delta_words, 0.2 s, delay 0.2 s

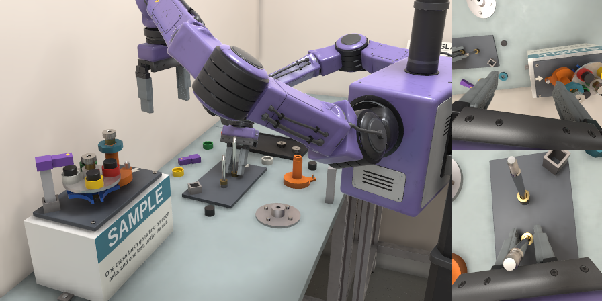R 16 622 1264, -17 89 -43, -93 0 37, 26. L -131 329 1009, 0 100 0, -66 0 -75, 94. Base. Camera 653, -1 41 91, 100 1 0

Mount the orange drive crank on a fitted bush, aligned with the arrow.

R right 1 up 20 L right 0 B500500500
